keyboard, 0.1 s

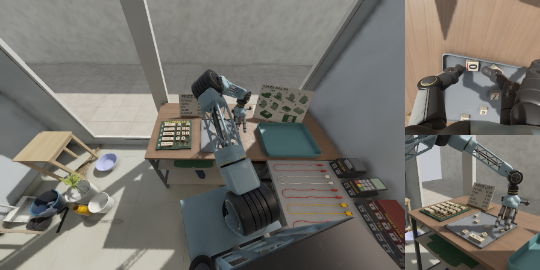R 299 858 831, 1 100 -3, 14 -3 -99, 40, tips 0 -32 176, 30 123 158, 0 31 179, -30 122 159. Camera 909, 0 78 62, 100 0 0

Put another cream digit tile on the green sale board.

> f6 w1 x3 thumb 0 2 0 index 0 -1 1 middle 0 -3 0 ring 0 -1 1
